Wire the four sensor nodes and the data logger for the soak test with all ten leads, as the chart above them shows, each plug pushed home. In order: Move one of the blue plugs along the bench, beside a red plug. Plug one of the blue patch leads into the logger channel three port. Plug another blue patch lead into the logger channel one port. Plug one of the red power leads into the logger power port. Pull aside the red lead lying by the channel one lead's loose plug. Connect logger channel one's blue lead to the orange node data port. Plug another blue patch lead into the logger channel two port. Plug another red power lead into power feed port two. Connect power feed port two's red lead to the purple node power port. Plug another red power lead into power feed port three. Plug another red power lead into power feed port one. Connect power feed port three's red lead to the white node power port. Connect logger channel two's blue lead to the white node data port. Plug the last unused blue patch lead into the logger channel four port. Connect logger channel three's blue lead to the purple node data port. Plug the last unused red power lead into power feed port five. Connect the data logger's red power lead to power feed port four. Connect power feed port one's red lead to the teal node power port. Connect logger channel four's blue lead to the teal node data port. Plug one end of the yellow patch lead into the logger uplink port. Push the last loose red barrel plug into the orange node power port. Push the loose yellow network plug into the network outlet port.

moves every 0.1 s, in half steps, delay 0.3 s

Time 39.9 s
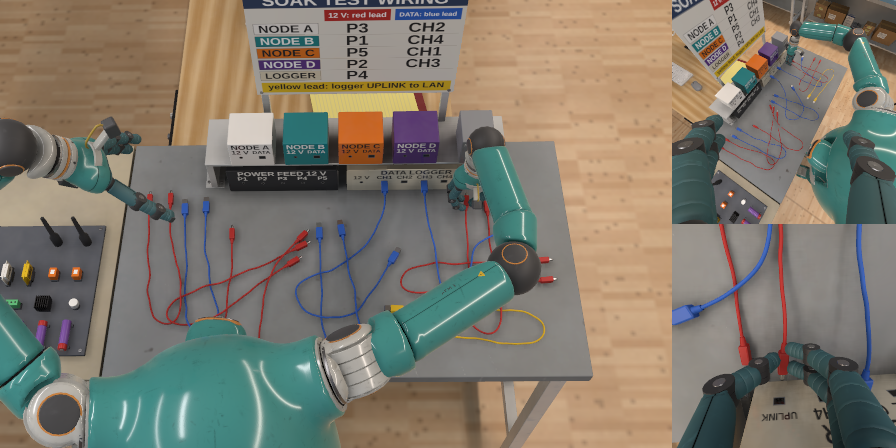C560 R567879482496600505400496499005t500488645i512509646m488510646e574811405 L426752414555578531549501413126t500575645i512426647m488426647e343761389

R454490494
R430494490500498500500
R409496487
R391498484497498499500e486504523
R378498483
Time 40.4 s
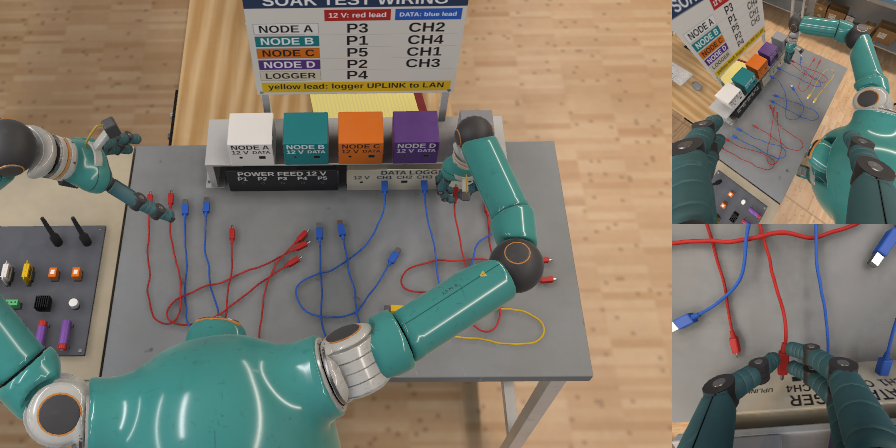C560 R559871481496600505400496499005t500488645i512510646m488510646e574808404 L426752414555578531549501413126t500575645i512426647m488426647e343761389

R376498484498498501500
R379500481
R395502488498498501500
R418508497
R443522515
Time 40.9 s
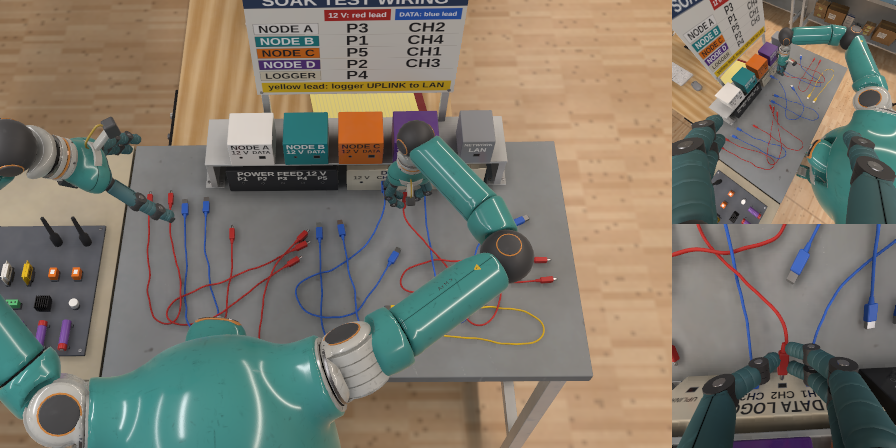C560 R529870477497600504400497497005t500488645i512510646m488510646e570810411 L426752414555578531549501413126t500575645i512426647m488426647e343761389

R467534530
R486534535
R495528529t500518491i500485493m500486494
R499516517t500517492m500487494
hold
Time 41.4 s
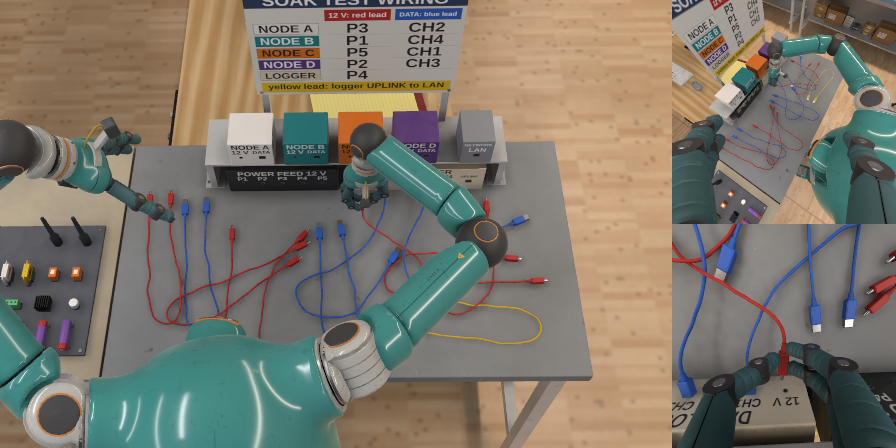C560 R509874479497600504400497496005t500488645i512510646m488510646e561818421 L426752414555578531549501413126t500575645i512426647m488426647e343761389

hold
hold
hold
R502500511500490500500
R503502519501484502500
R502502522501486502500
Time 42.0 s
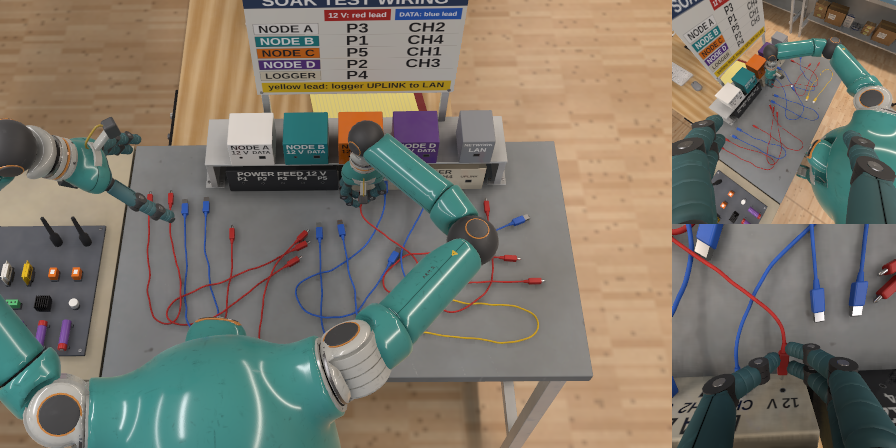C560 R509878483497600504400497496005t500488645i512510646m488510646e559821423 L426752414555578531549501413126t500575645i512426647m488426647e343761389

R501500521
R499500517502498499500
R500500514504498500500
R499500513507500500500
R500498514510502501500t500519490i500484492m500485493
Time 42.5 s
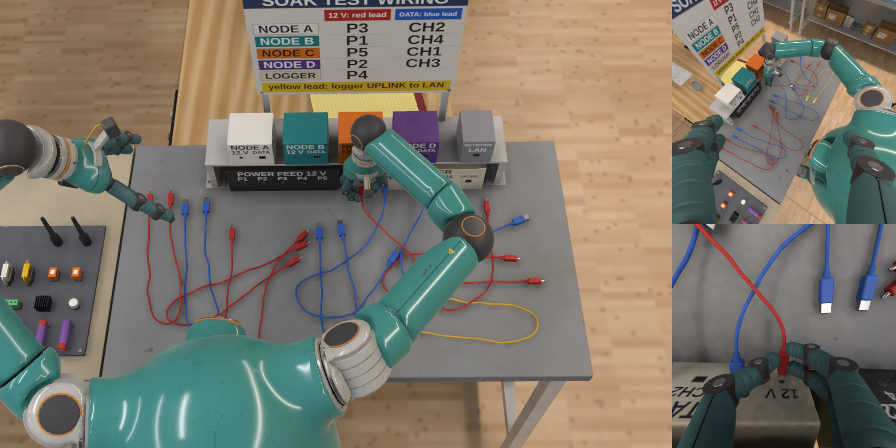C560 R510878488495600504401496487005t500488645i512510646m488510646e556821425 L426752414555578531549501413126t500575645i512426647m488426647e343761389

R502498518t500522488i500482491m500483492
R501496521504500500500t500524487i500480490m500481491
R501496521
hold
R500498512
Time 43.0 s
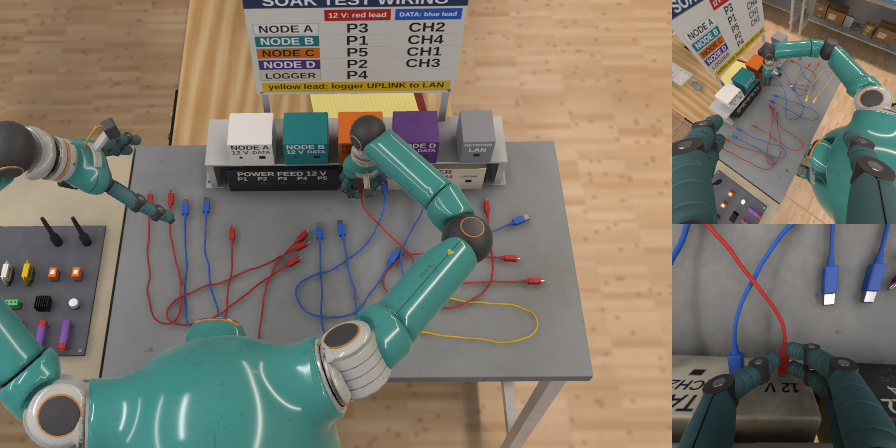C560 R509878490496600507401497486005t500488644i512510646m488510646e556822425 L426752414555578531549501413126t500575645i512426647m488426647e343761389

hold
hold
R501498509t500519490i500484492m500485492
R500496504t500506496i500496497m500496497
R501492502t500493501i500508500m500507500
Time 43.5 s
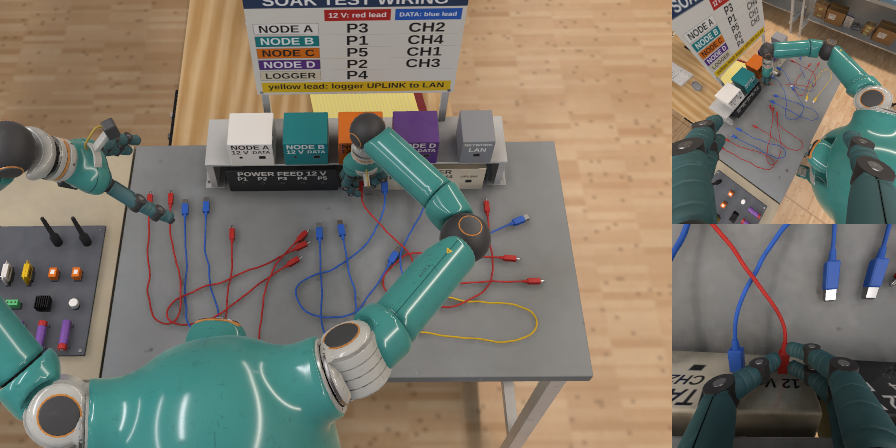C560 R509878491496600507401497486004t500488644i512510646m488510646e555822426 L426752414555578531549501413126t500575645i512426647m488426647e343761389

R499486498t500490501i500510500m500510500
R500472488t500490502i500511501m500510501
R501462476t500494501i500506501m500506501
R504464455500510500500t500498500i500502500m500502500e528470477
R508476431498520501500
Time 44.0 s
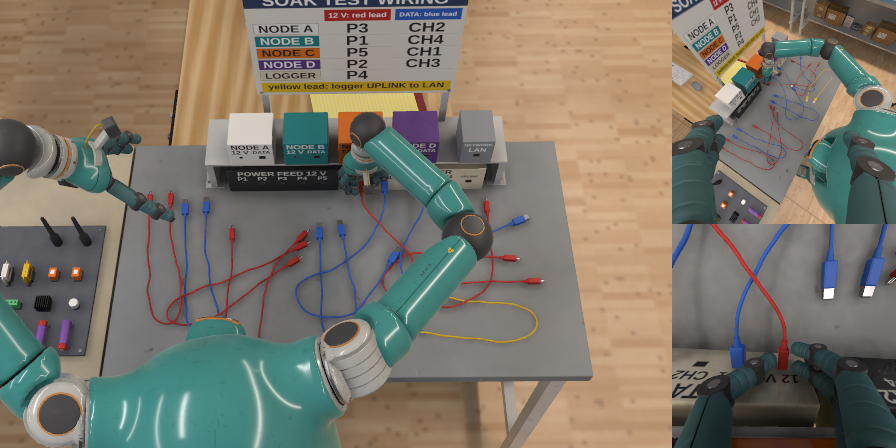C560 R509876490496600509401497486019t500481645i512517646m488517646e556821425 L426752414555578531549501413126t500575645i512426647m488426647e343761389

R513490404496532500500t500501500i500499500
R515500382494542502500
R517506369494546502500
R517508366494548502500
R515508377495546503500
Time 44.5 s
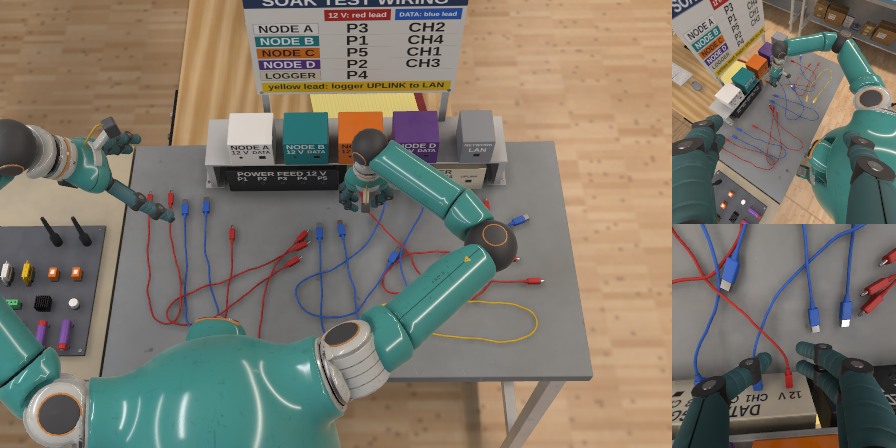C560 R511870472498600509400497505025t500478645i512521646m488521646e565814417 L426752414555578531549500413126t500575645i512426647m488426647e342761389

R513508390495540503500
R510504418495530503500
R506504442495522503500
R504502469497512502500
R502502489
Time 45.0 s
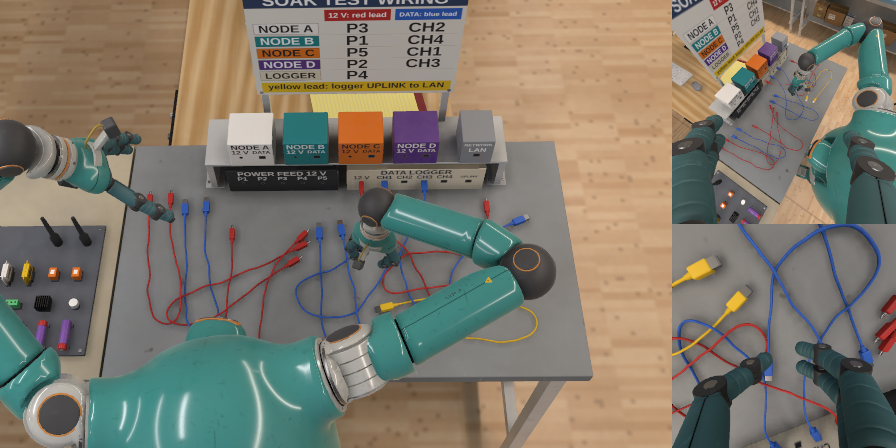C560 R515872439499600506410496544025t500479646i512520647m488521646e577800397 L426752414555578531549500413126t500575645i512426647m488426647e342761389

hold
hold
hold
R497522502
R492544503
R492552503499498498500
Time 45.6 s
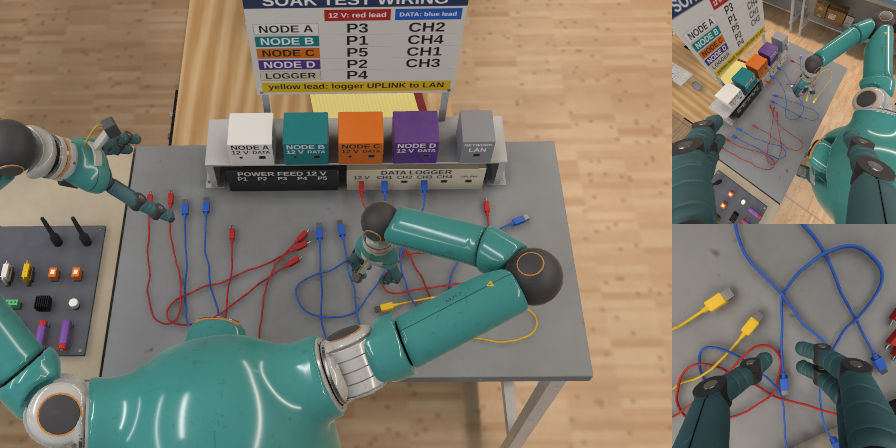C560 R516872433498600505414496550025t500479646i512520647m488521646e577794392 L426752414555578531549501413126t500575645i512426647m488426647e343761389

R495548503
R500538507
R505522511
R515510519
R523504526
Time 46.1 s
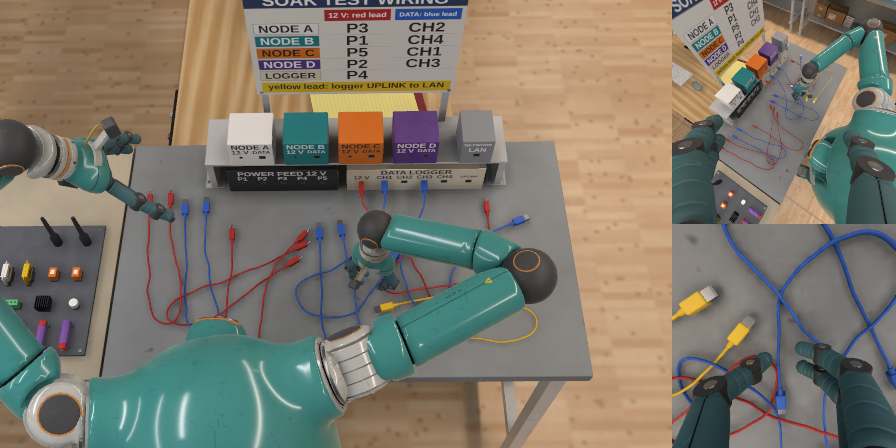C560 R514882434499600504413497550025t500479646i512520647m488521646e577803397 L426752414555578531549501413126t500575645i512426647m488426647e343761389

R532500525
R538498523
R532498527
R521500534
R516500540
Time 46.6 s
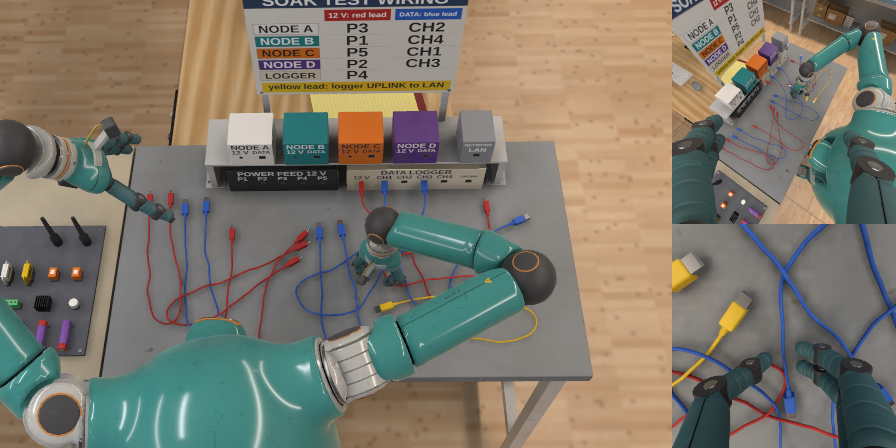C560 R519886439499600504413497550025t500479646i512520647m488521646e578803396 L426752414555578531549501413126t500575645i512426647m488426647e343761389

R513500539t500499500
R509506532
R507510522502500499500e498508508
R504510510e499500503
R503508505
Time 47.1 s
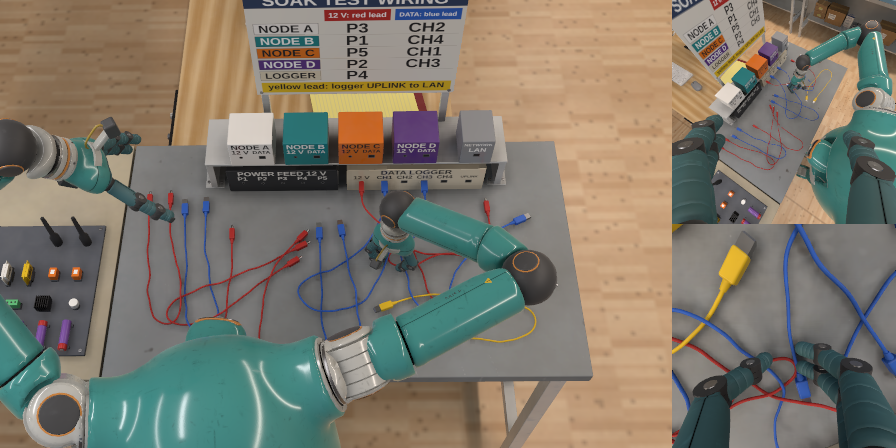C560 R525885448499600504413497550025t500479646i512520647m488521646e577804397 L426752414555578531549501413126t500575645i512426647m488426647e343761389

hold
Rm500500501
hold
R500504500t500499501m500499501
R500486500
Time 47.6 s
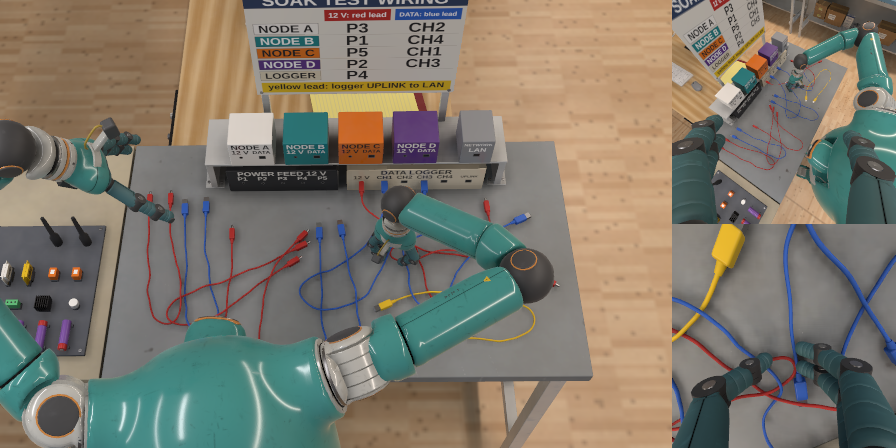C560 R526886451499600505413497550025t500479645i512520647m488521646e577805398 L426752414555578531549500413126t500575645i512426647m488426647e342761388

R501466502t500499501m500499500
R503450505
R503444505
R504454507t500501500
R504468510
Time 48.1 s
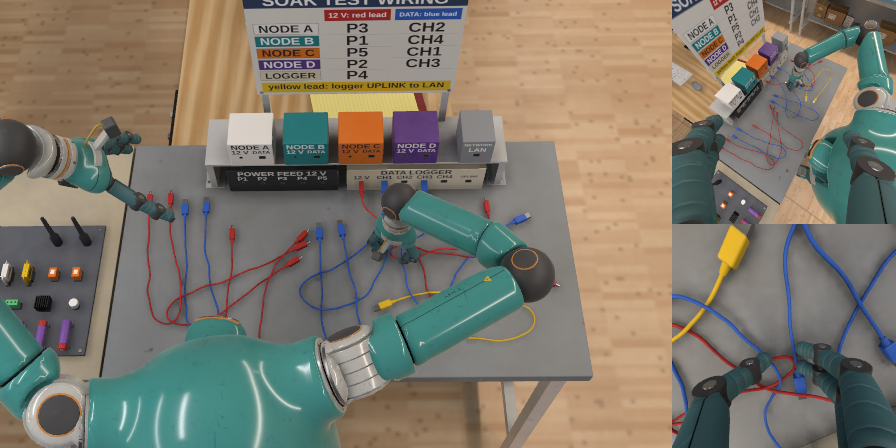C560 R526882451499600505413497550025t500478646i512520647m488520647e577803397 L426752414555578531549500413126t500575645i512426647m488426647e342761388

R503484505
R501494502
R500500500
hold
hold
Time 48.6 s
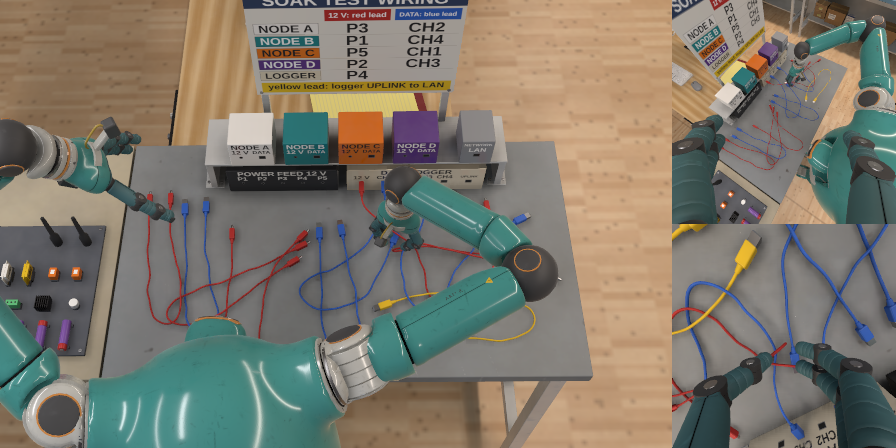C560 R527872453499600505413497550025t500479646i512520647m488520647e577798396 L426752414555578531549501413126t500575645i512426647m488426647e342761388

R490518495501492497500
R479536489500484496500
R475550487500482496500
R482554490501486497500
R490546495501492497500
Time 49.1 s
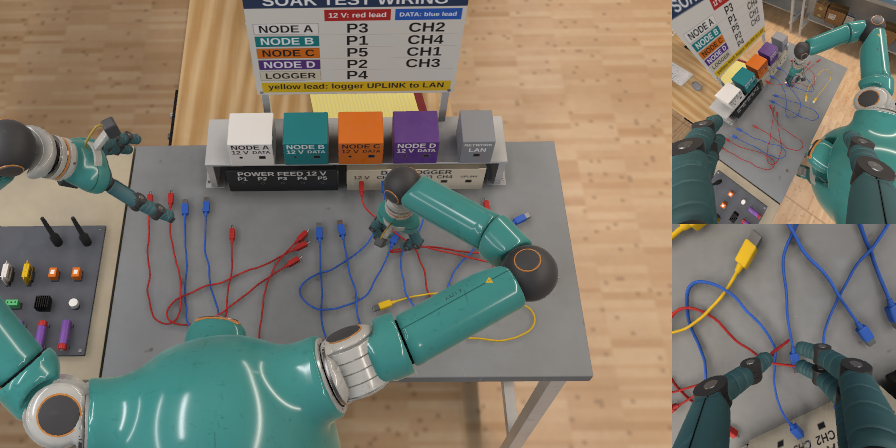C560 R526873453500600505412497548024t500479646i512520647m488520647e577799396 L426752414555578531549501413126t500575645i512426647m488426647e342760388

R496532498
R500516500
hold
hold
hold
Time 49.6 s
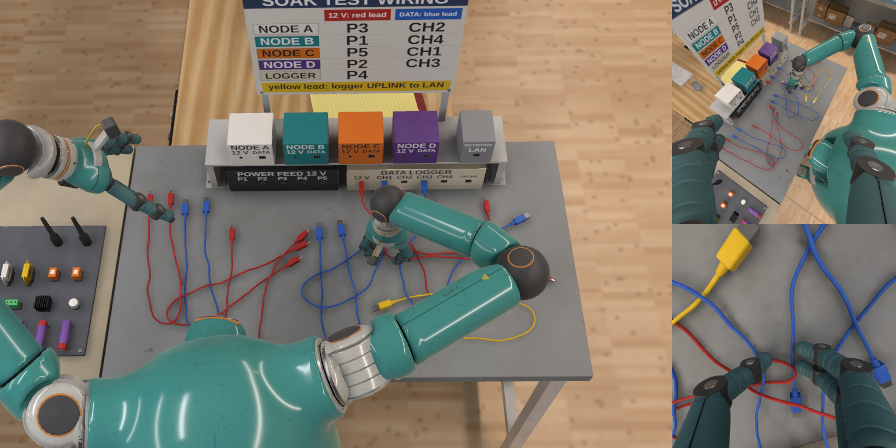C560 R522885451502600505408500538024t500479646i512520647m488520647e576807401 L426752414555578531549501413126t500575645i512426647m488426647e342761388

hold
Rt500505500i500495500m500494500
hold
Rt500506500i500495500m500494500
Rt500506500i500495500m500493499
Rt500506499i500495500m500493499
Rt500506499i500495500m500493499
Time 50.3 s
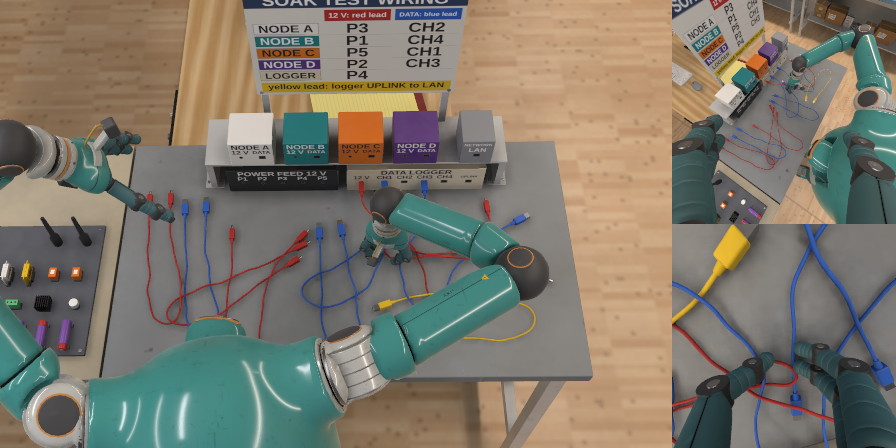C560 R522886451502600505408500538018t500482646i512517647m488517647e576808401 L426752414555578531549501413126t500575645i512426647m488426647e342761388

Rt500506500i500495500m500494500
Ri500495500m500495500
Rt500505500i500495500m500494500
Rt500505500i500495500m500494500
Rt500505500i500495500m500494500
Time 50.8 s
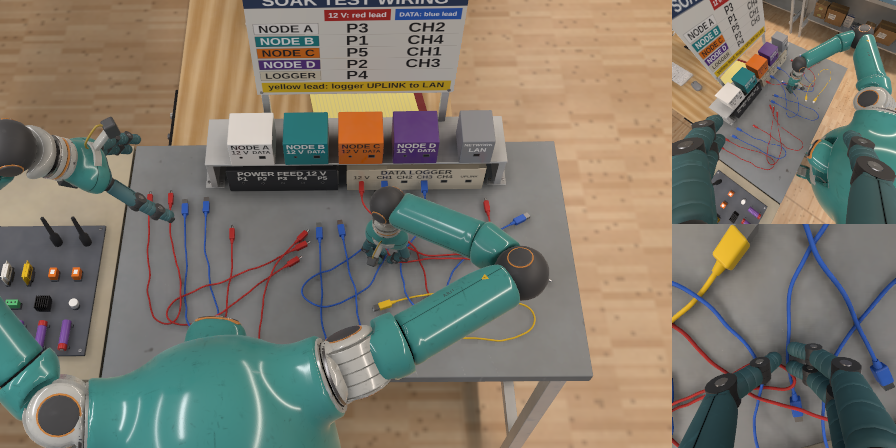C560 R522886451502600505408500538003t500490645i512511647m488509647e576808401 L426752414555578531549501413126t500575645i512426647m488426647e342761388

Rt500505500i500495500m500495499
Ri500494500
Rt500504498i500497499m500495498
Rt500510495i500493497m500491496
Rt500515492i500489494m500487494
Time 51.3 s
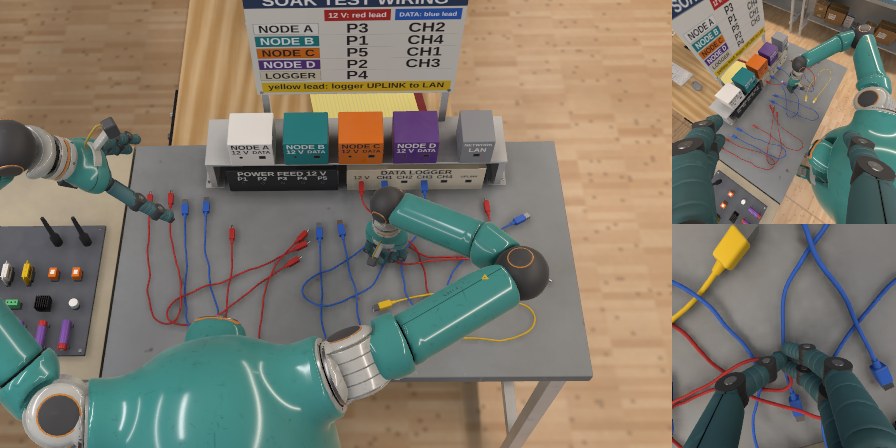C560 R522885451502600505408500538000t500495646i512506647m488504648e576808401 L426752414555578531549501413126t500575645i512426647m488426647e342761388

Rt500515492i500488494m500486493
hold
Ri500490495
hold
hold
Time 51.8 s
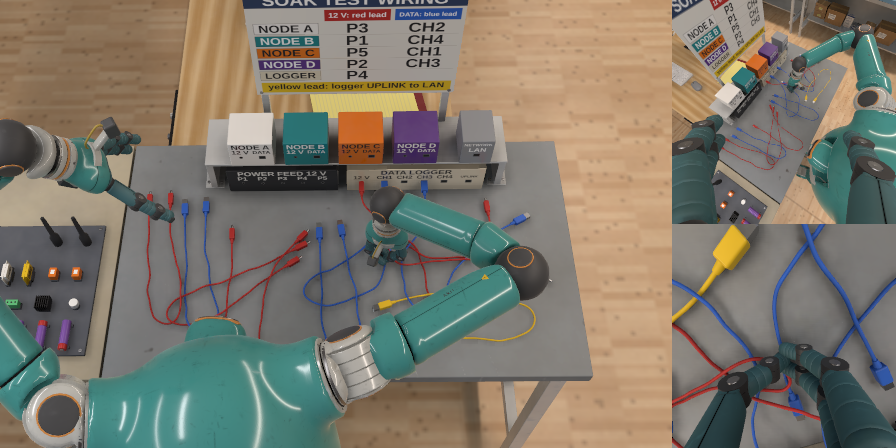C560 R522886451502600505408500538000t500498645i512503646m488502648e576808401 L426752414555578531549501413126t500575645i512426647m488426647e342761388

R487498501
R473494503
R481494503
R494496502
hold
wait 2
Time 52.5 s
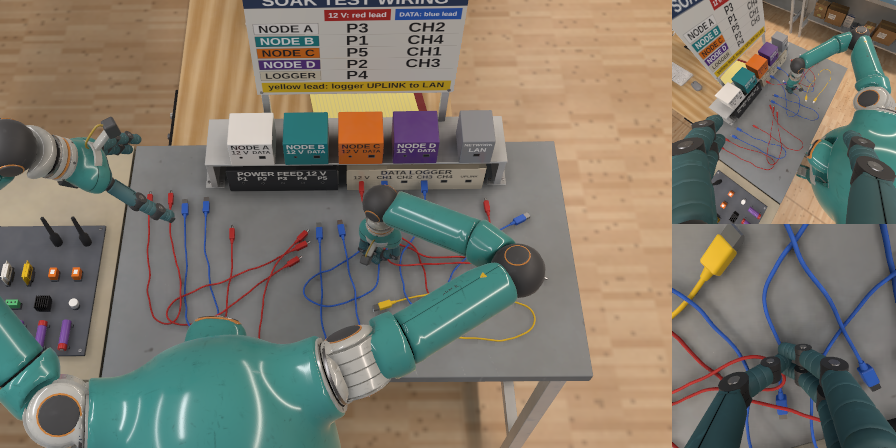C560 R519885451502600505408500538000t500500645i512502646m488502647e575810403 L426752414555578531549501413126t500575645i512426647m488426647e342761388

Rt500512494m500488494
Rt500504496i500497497m500495496
Rt500490500i500509500m500508499
Rt500481501i500514500m500517500
Ri500516501m500518500
Rt500486502i500513502m500513501
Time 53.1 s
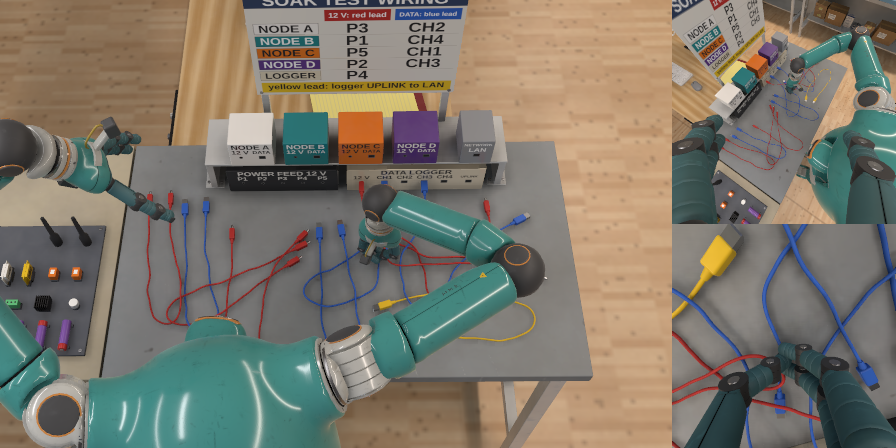C560 R519885451502600505408500538000t500499644i512502645m488502647e575810403 L426752414555578531549501413126t500575645i512426647m488426647e342761388

Ri500507501
hold
Rm500501500
Rt500499500i500501500
hold
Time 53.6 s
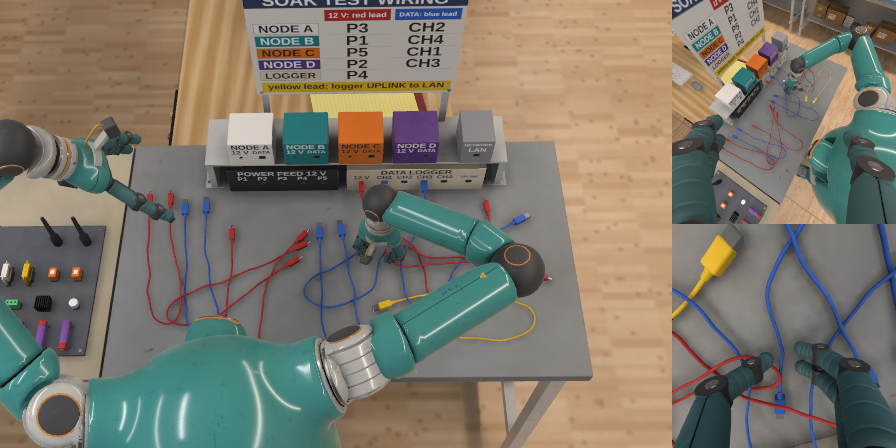C560 R519885451502600505408500538023t500480646i512519647m488520647e575810403 L426752414555578531549501413126t500575645i512426647m488426647e342761388

hold
R500498500
R500482500
R501462502
R504452510
R507456515499500503500
R508466516
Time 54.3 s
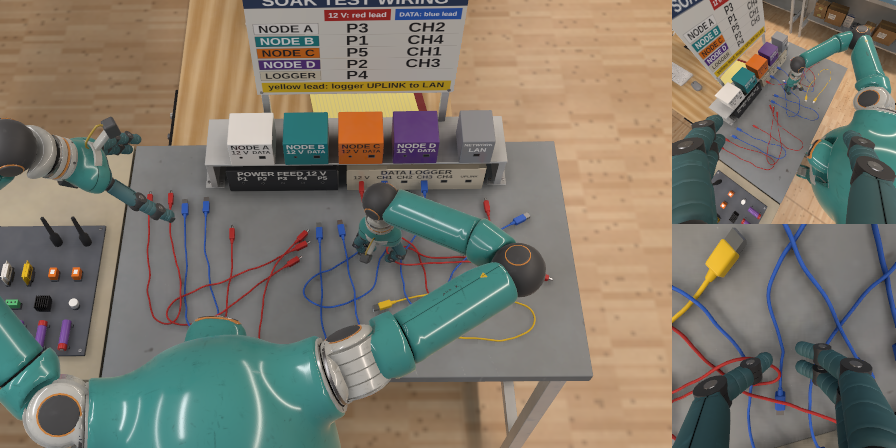C560 R519882451502600505408500538024t500479646i512520647m488520647e575809403 L426752414555578531549501413126t500575645i512426647m488426647e342761388

R509476518
R514480526
R520482535501502502500
R517490534
R515498528
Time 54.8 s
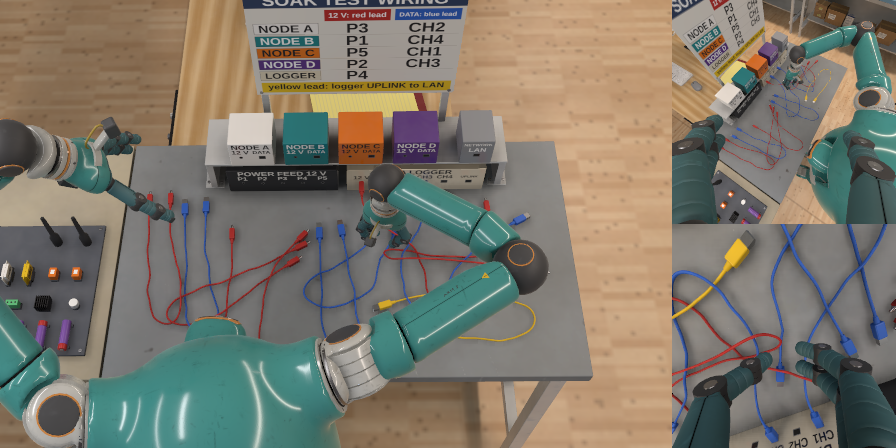C560 R521872455501600505408499538025t500479646i512520647m488520647e575804402 L426752414555578531549501413126t500575645i512426647m488426647e342761388

R518504532498500501500
R523506540499502503500
R520510539
R516510533
R511506517
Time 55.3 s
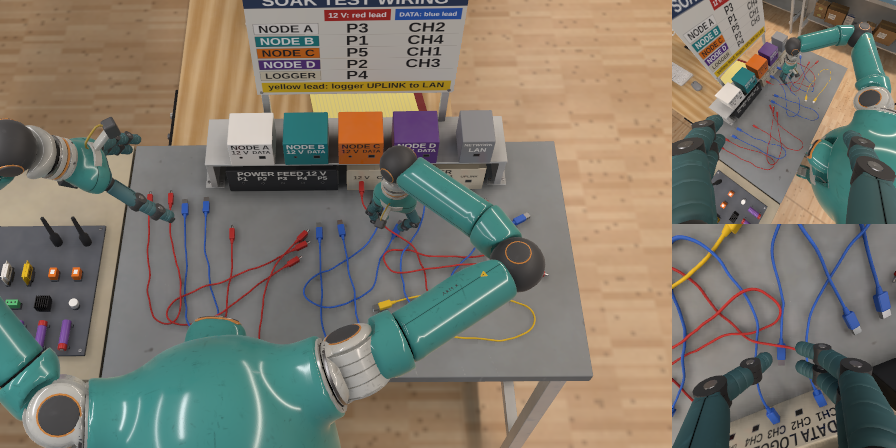C560 R526871464499600504408498539025t500479646i512520647m488520647e574806404 L426752414555578531549501413126t500575645i512426647m488426647e342761388

R503502505
hold
hold
hold
R505518508499504503500
R509538518499508503500
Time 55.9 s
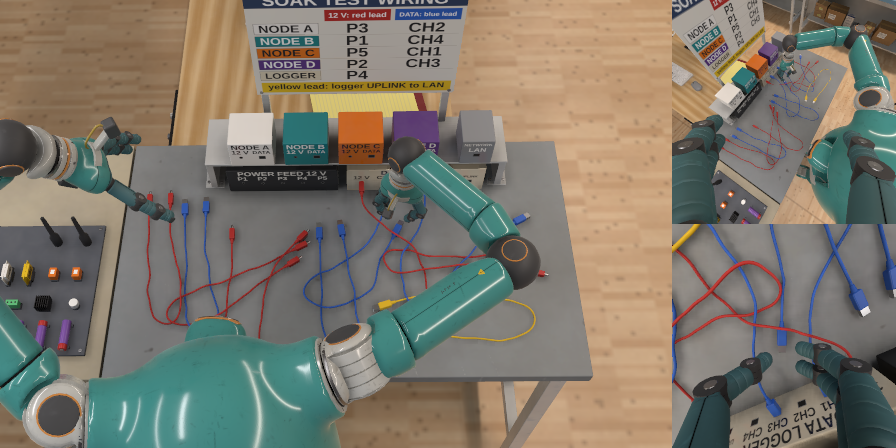C560 R529872470499600505408497540025t500479646i512520647m488520647e573808406 L426752414555578531549501413126t500575645i512426647m488426647e342761388

R511550517500506500500
R507548512500504500500
R501538502
R496526493
R490514480
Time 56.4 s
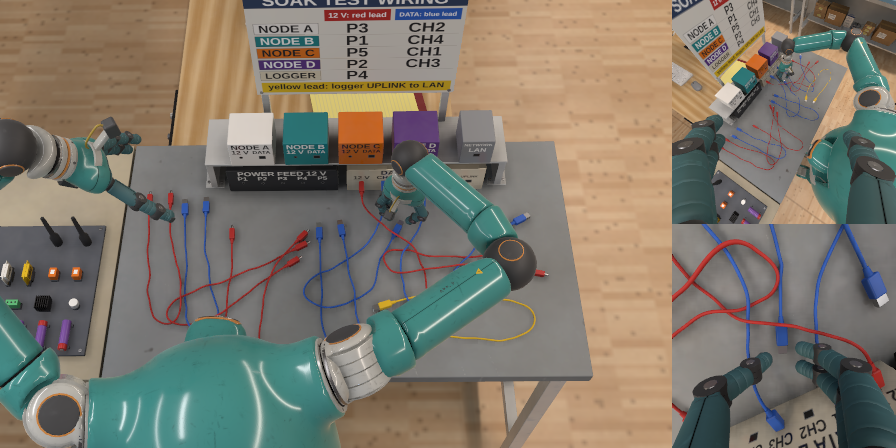C560 R531880473498600504410496543025t500479646i512520647m488520647e572812407 L426752414555578531549501413126t500575645i512426647m488426647e342761388

R487506472e508486490
R488504474
R491508482
R494508490
hold
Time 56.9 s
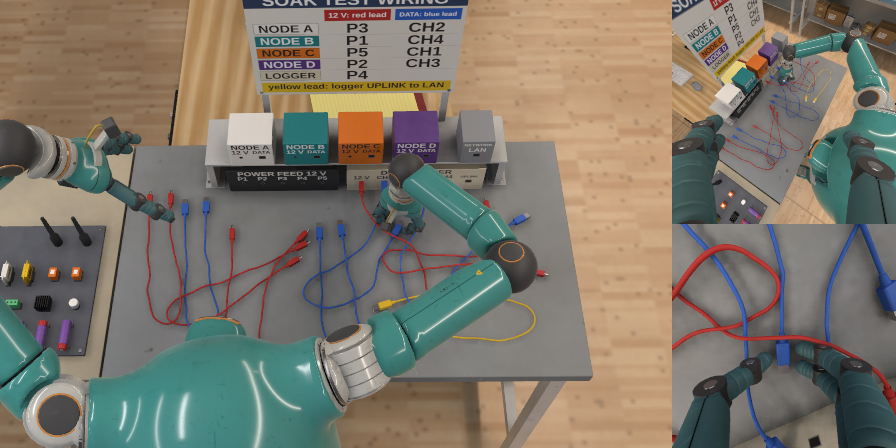C560 R529885469498600505410496544024t500479645i512521647m488520647e573813407 L426753414555578531549500413126t500575645i512426647m488426647e342761388

hold
Rt500498501
Rt500502501i500495500m500496500
Rt500504501m500495500
Ri500494500m500495500
Rt500505500i500494500m500495500
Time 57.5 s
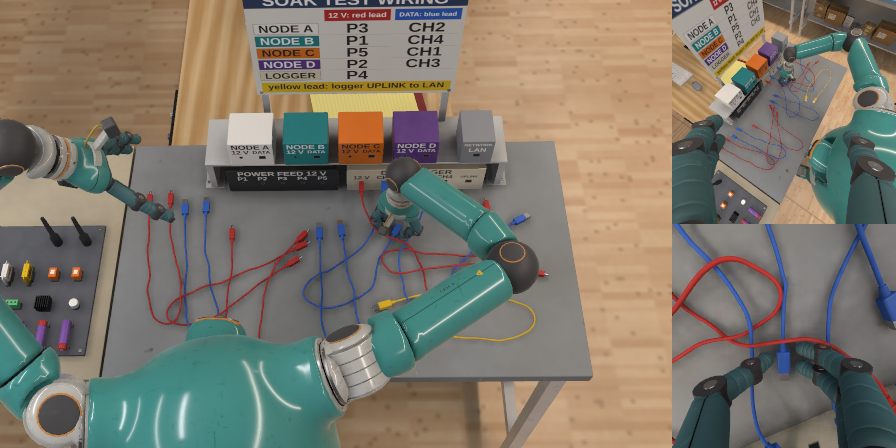C560 R528886468498600505410496544024t500480645i512521647m488520647e573813406 L426752414555578531549500413126t500575645i512426647m488426647e342761388

R497508499t500505500i500494500m500495500
Rt500505500i500494500m500495500
Rt500501500i500494500m500494500
Rt500505498i500496498m500496498
Rt500511496i500491496m500492497
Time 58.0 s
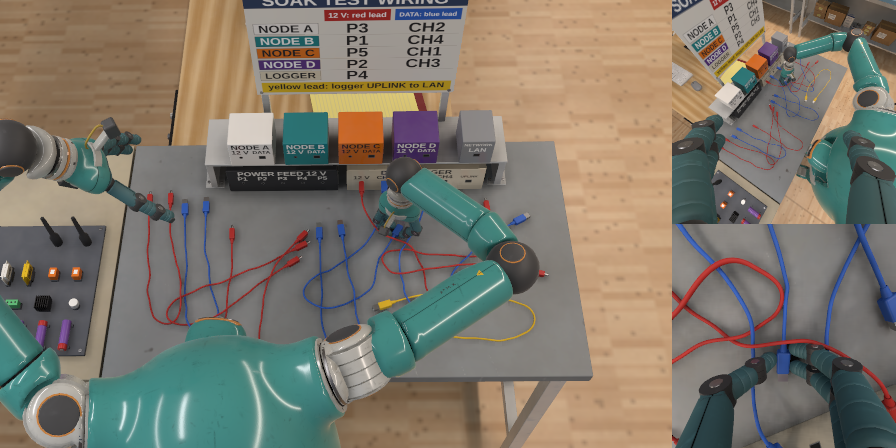C560 R528885467499600504410497544012t500484646i512513647m488513647e573813406 L426752414555578531549501413126t500575645i512426647m488426647e342761388

Rt500517494i500488495m500489495
Rt500517493i500489495
Rt500516494
hold
hold
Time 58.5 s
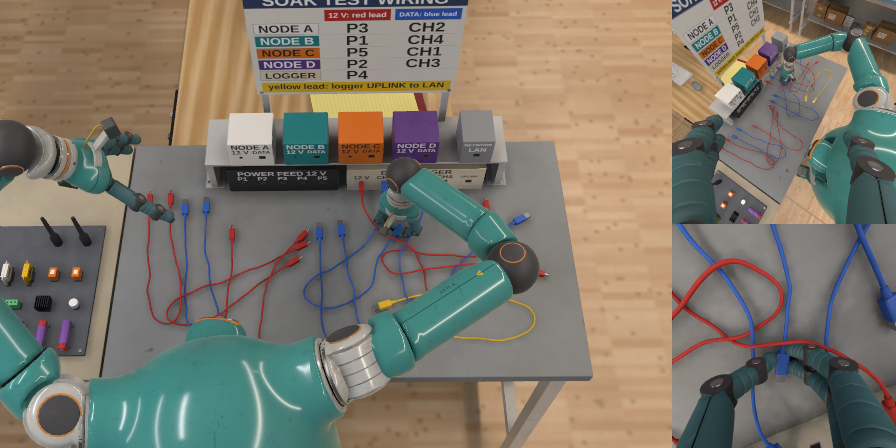C560 R528886467498600504410497544008t500485645i512510647m488511647e573813406 L426752414555578531549501413126t500575645i512426647m488426647e342761388

R498490501t500522490i500484493m500484493
R499474506t500526486i500481490m500480490
R508472521t500524488i500482492m500482492
R519484533t500519492i500486494m500485494
R522492543
R523490547t500518491m500485493
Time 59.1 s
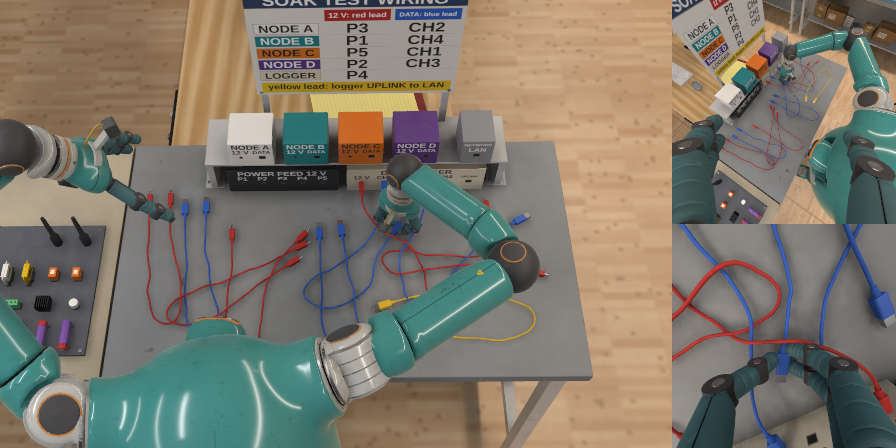C560 R528882468498600504410496544007t500486645i512509646m488511647e573812406 L426752414555578531549501413126t500575645i512426647m488426647e342761388

R517474534t500519491
R508458516502500499500
R504454507
R501462502
R500478500
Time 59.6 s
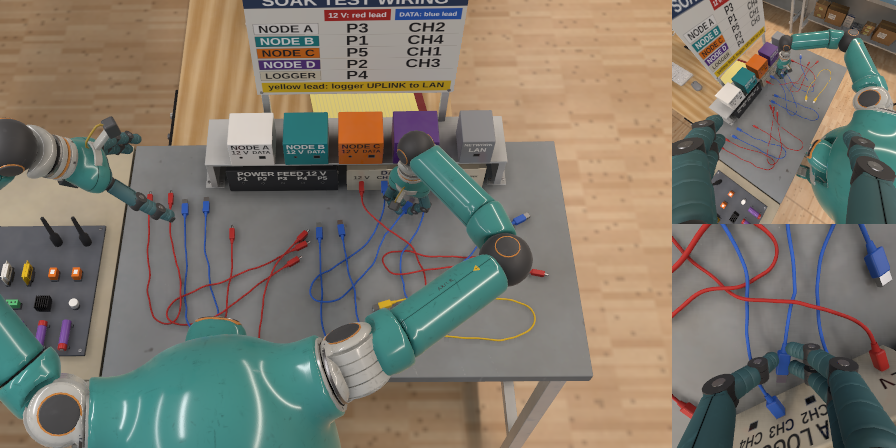C560 R534877478497600504410496544007t500486645i512510647m488511647e571813410 L426752414555578531549501413126t500575645i512426647m488426647e342761388

hold
hold
hold
hold
R486486497500488500500
R472468494499474503500
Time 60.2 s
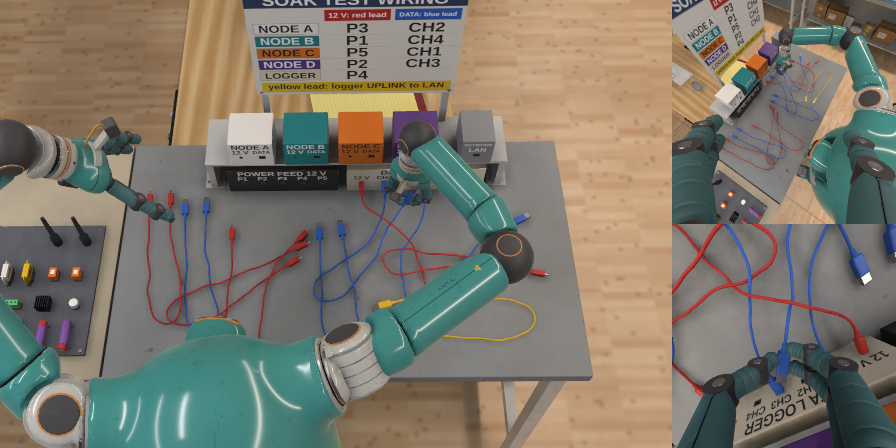C560 R534870478498600505410496544007t500486645i512510647m488511647e571810410 L426752414555578531549501413126t500575645i512426647m488426647e342761388

R456450490499458503500
R445440485499448503500
R442438487498446504500
R445444492498450504500
R458460508498460504500
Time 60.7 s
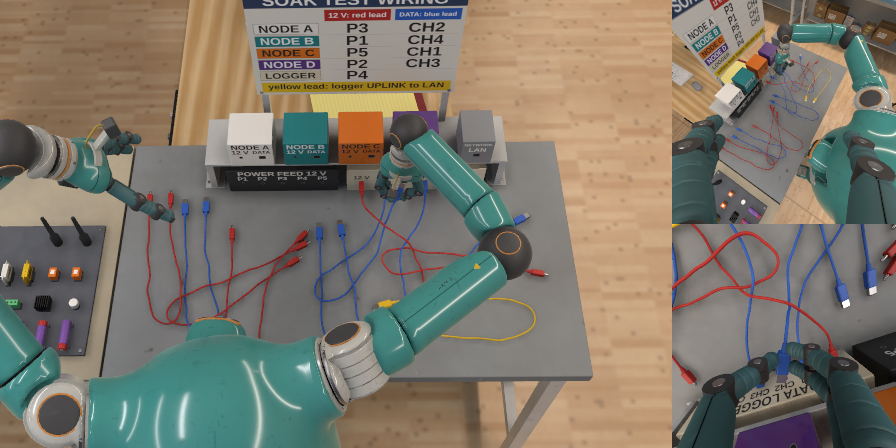C560 R527862477495600504403495522007t500486645i512510647m488511647e570809411 L426752414555578531549501413126t500575645i512426647m488426647e342761388

R471478525498472501500
R484494534498486501500
R494504535
R499506522500500500500
R500502507
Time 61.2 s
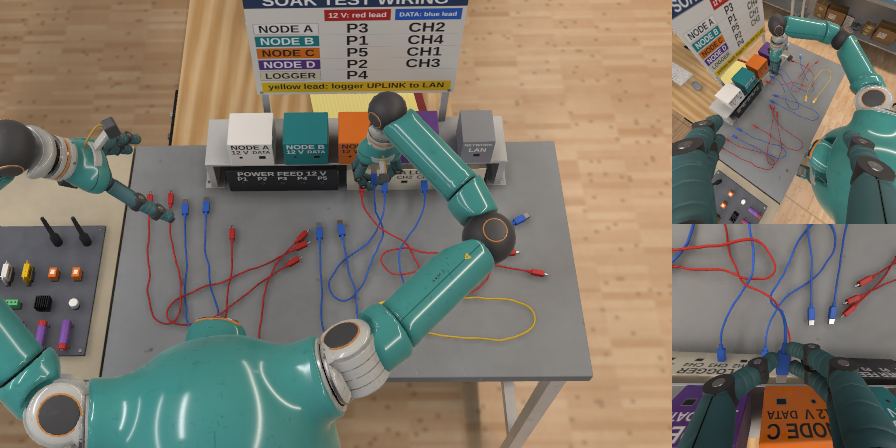C560 R515851479492600500401492485007t500486645i512510647m488511647e564809419 L426752414555578531549501413126t500575645i512426647m488426647e342761388

hold
hold
hold
R500502512
R499504524499500498500
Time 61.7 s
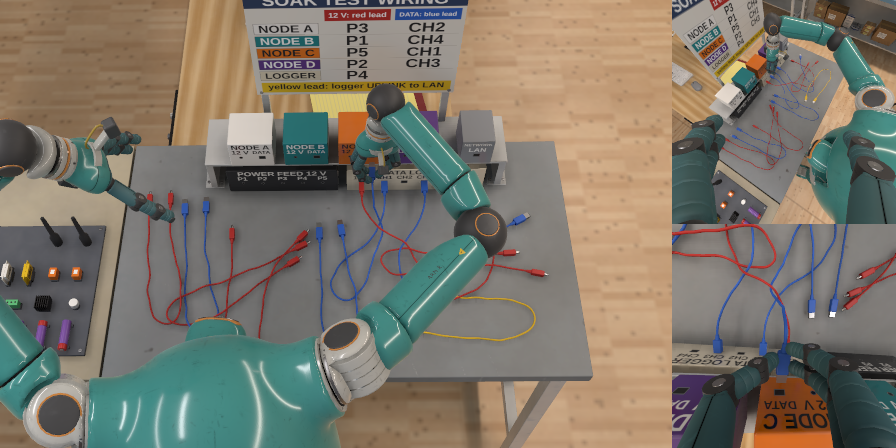C560 R515852482492600500402492484007t500486645i512510647m488511647e561810422 L426752414555578531549501413126t500575645i512426647m488426647e342761388

R498504527
R499502522
R501500516
R501500516
R499500517t500520491i500484493m500483493
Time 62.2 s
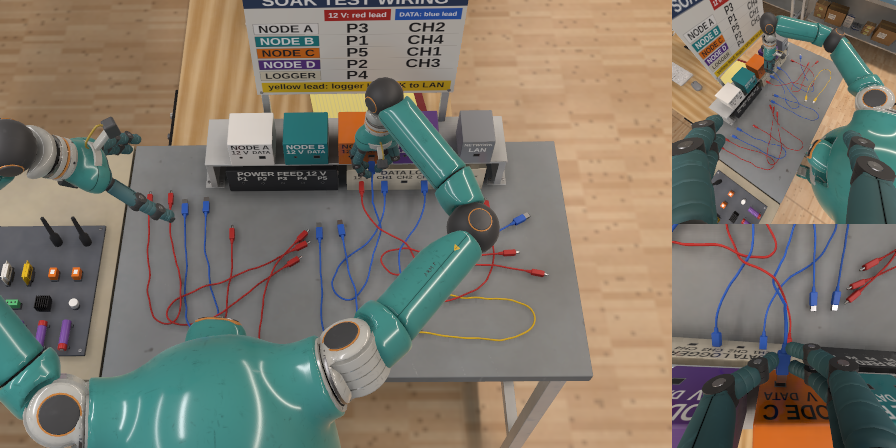C560 R515852487492600499402492484007t500486645i512510647m488511647e558811425 L426752414555578531549501413126t500575645i512426647m488426647e342761388

R499500522t500522489i500482492m500481492
R499500522t500525487i500480490m500480490
R499500522t500525486i500479489m500478489
R499500517
R500500514
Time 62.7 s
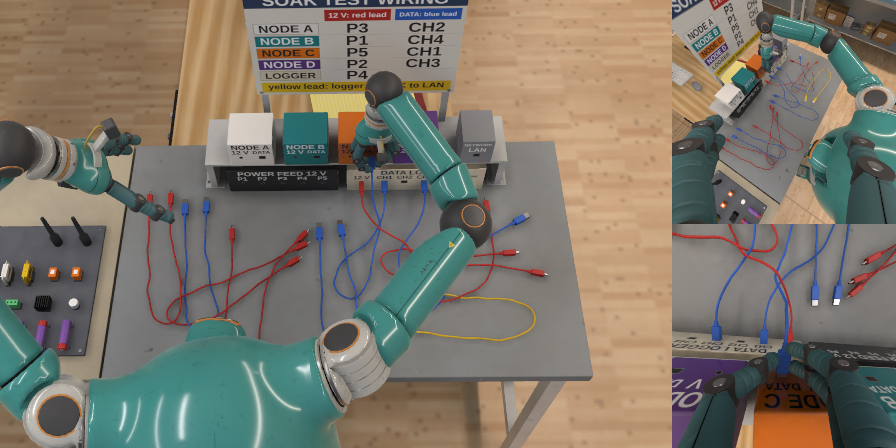C560 R515852490492600498402492484007t500487645i512510647m488512647e555812427 L426752414555578531549501413126t500575645i512426647m488426647e342761388

hold
hold
R499500510t500522488i500482491m500481491
R499498506t500511495i500493496m500492496
R499496503t500497499i500506499m500504499
R499492498t500492501i500510500m500509500e508488495
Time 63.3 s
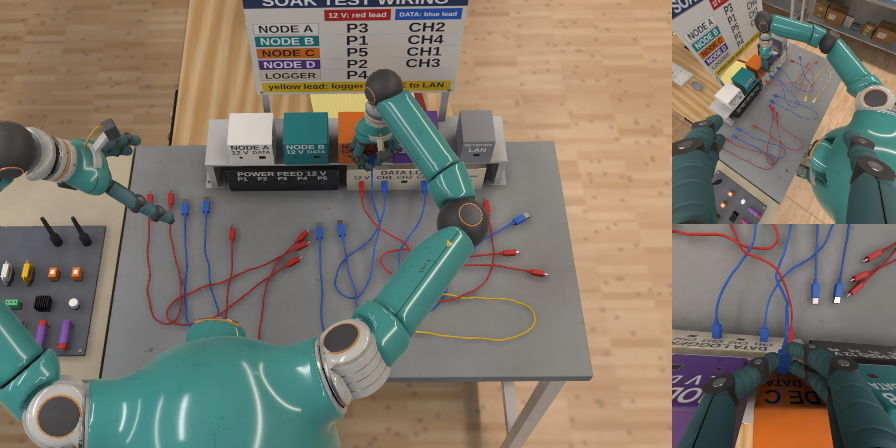C560 R515852491493600498402492484006t500487645i512510647m488511647e553812428 L426752413555578532549501413126t500575645i512426647m488426647e342761388

R498478494t500491501i500510501m500509500
R499468487t500493501i500508501
R493464474t500497500i500503500m500502500
R482470460502500499500i500500499
R465484449503502498500t500501500i500499500
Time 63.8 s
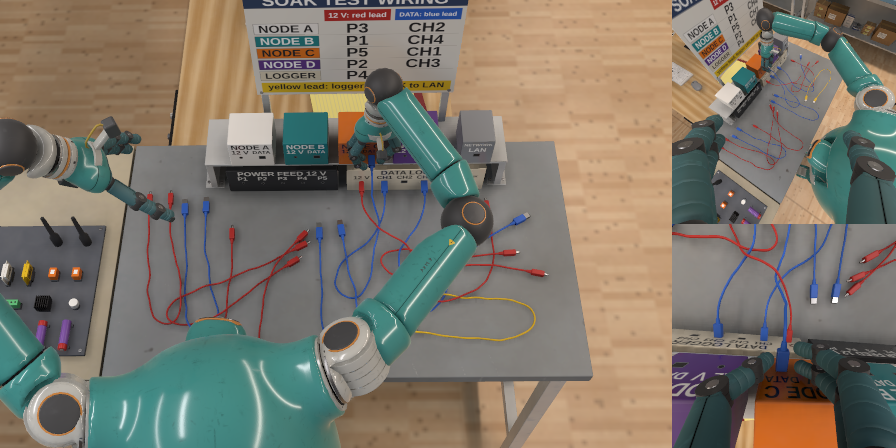C560 R514849490493600499402493484023t500479646i512520647m488520647e555810427 L426752414555578531549501413126t500575645i512426647m488426647e343761389

R452498443503502498500
R457506451503502498500
R469510465
R479520478500500500500
R485532484
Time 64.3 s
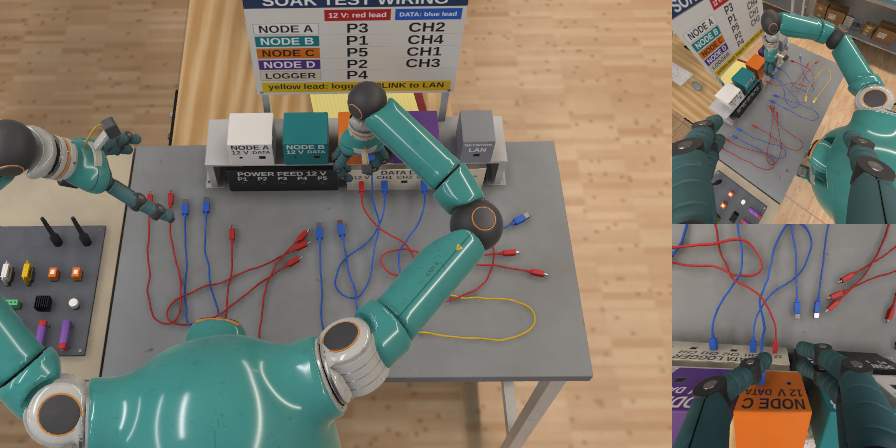C560 R506845478494600503401495485025t500478646i512521647m488521647e559807424 L426752414555578531549501413126t500575645i512426647m488426647e343761389

R486554485500500500500
R485574484
R485584484502500499500
R486584485
R490568488
